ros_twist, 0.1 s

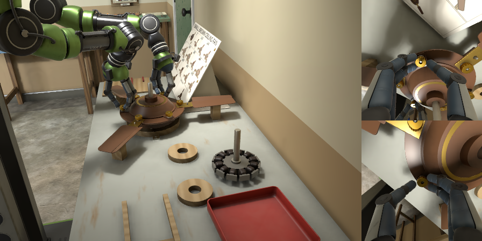R 329 35 93, 6 -3 -100, 82 -57 7, 23, tips 0 -20 145, 12 19 146, -12 20 147. L 487 107 90, -4 6 -100, 48 -87 -7, 19, tips 0 18 145, 12 -18 146, -12 -17 146. Base. Camera 312 -995 526, 19 87 -45, 97 -23 -4

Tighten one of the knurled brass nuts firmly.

right_twist: {linear: {x: 0.000, y: 0.002, z: -0.015}, angular: {x: -0.07, y: 0.00, z: 0.58}}
right_gripper: {position: 0.015}
right_thumb: {thumb_x: 0.000, thumb_y: 0.015, thumb_z: 0.002}
right_index: {index_x: 0.000, index_y: -0.011, index_z: 0.000}
right_middle: {middle_x: 0.000, middle_y: -0.010, middle_z: 0.000}
left_twist: {linear: {x: -0.001, y: -0.005, z: -0.002}, angular: {x: -0.05, y: 0.01, z: 0.12}}
left_gripper: {position: 0.011}
left_thumb: {thumb_x: 0.000, thumb_y: -0.030, thumb_z: -0.002}
left_index: {index_x: 0.000, index_y: 0.027, index_z: -0.002}
left_middle: {middle_x: 0.000, middle_y: 0.019, middle_z: -0.005}
cmd_vel: {linear: {x: 0.000, y: 0.000}, angular: {z: 0.00}}
